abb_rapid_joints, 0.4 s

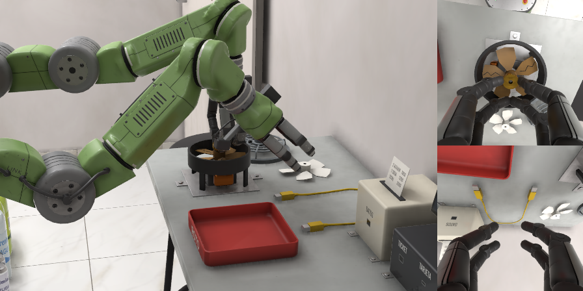R joints -4 12 36 86 35 -109 -55, 686 -151 121, 69 6 -73, -8 100 0, 36, tips 18 -26 147, 18 26 146, -18 26 146, -18 -26 147. L joints -18 32 51 31 118 151 47, 613 29 84, 0 0 -100, -4 100 0, 19, tips 18 18 146, 18 -17 146, -18 -6 142, -18 6 142. Torso joints 647. Base. Camera 211 -1291 609, 26 90 -36, 96 -28 0
T_ROB_R: MoveAbsJ [-4.3,12.2,35.6,85.7,35.5,-109.2,-55.1], vmax, fine, tool0;
T_ROB_R: g_MoveTo 36.3;
T_ROB_R: Set_thumb [18.4,-26.1,146.6];
T_ROB_R: Set_index [18.4,26.2,146.2];
T_ROB_R: Set_middle [-18.4,26.3,146.5];
T_ROB_R: Set_ring [-18.4,-26.2,146.7];
T_ROB_L: MoveAbsJ [-17.6,32.4,50.6,31.2,117.8,150.5,47.4], vmax, fine, tool0;
T_ROB_L: g_MoveTo 19.1;
T_ROB_L: Set_thumb [18.3,18.0,145.9];
T_ROB_L: Set_index [18.4,-17.1,146.2];
T_ROB_L: Set_middle [-18.4,-5.7,141.7];
T_ROB_L: Set_ring [-18.4,5.7,141.7];
Set_torso [646.7];
Set_base [0.0,0.0,0.0];

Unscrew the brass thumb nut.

T_ROB_R: MoveAbsJ [-4.3,12.8,33.7,87.1,35.5,-109.3,-55.0], vmax, fine, tool0;
T_ROB_R: g_MoveTo 36.6;
T_ROB_R: Set_thumb [18.4,-26.0,146.6];
T_ROB_R: Set_index [18.4,26.9,147.0];
T_ROB_R: Set_middle [-18.4,26.6,146.5];
T_ROB_R: Set_ring [-18.4,-26.3,146.6];
T_ROB_L: MoveAbsJ [-16.6,27.7,56.9,29.8,116.9,151.3,100.2], vmax, fine, tool0;
T_ROB_L: g_MoveTo 4.1;
T_ROB_L: Set_thumb [18.4,2.9,139.5];
T_ROB_L: Set_index [18.4,5.3,136.3];
T_ROB_L: Set_middle [-18.4,4.1,137.0];
T_ROB_L: Set_ring [-18.4,-4.1,137.0];
Set_torso [649.4];
Set_base [-0.1,0.0,0.0];
